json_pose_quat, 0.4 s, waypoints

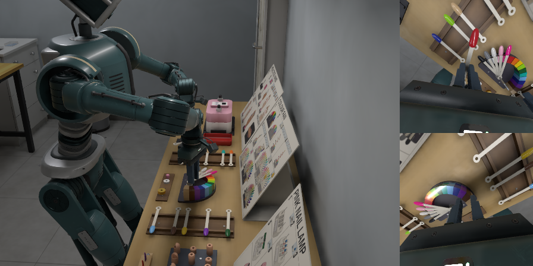R 357 -75 93, 1 0 -100, -39 -92 0, 20. L 309 165 117, 0 0 -100, 50 -86 0, 8. Base. Camera 486 -1242 781, -8 91 -41, 100 8 -1
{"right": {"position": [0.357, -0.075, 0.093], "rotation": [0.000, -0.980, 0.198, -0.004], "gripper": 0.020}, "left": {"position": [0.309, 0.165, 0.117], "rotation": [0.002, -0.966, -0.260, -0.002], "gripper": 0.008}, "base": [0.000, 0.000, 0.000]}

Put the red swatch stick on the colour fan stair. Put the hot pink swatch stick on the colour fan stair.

{"right": {"position": [0.350, -0.157, 0.057], "rotation": [-0.001, -0.817, 0.577, -0.004]}, "left": {"position": [0.356, 0.068, 0.116], "rotation": [0.002, -0.966, -0.260, -0.004], "gripper": 0.000}}
